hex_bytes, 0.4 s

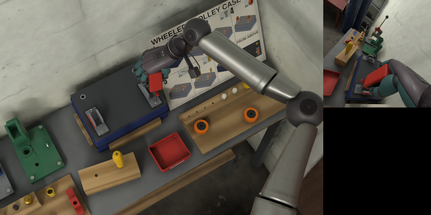R -38 1286 688, -7 100 1, -97 -6 -22, 37, tips 15 20 126, 26 71 125, 5 73 124, -12 84 122, -28 85 110. Base. Camera 2330, -1 91 42, 100 1 0

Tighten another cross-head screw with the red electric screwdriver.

8087F489D7F77EC7FFC5A800800800800800800800800800800800800800800800800800800
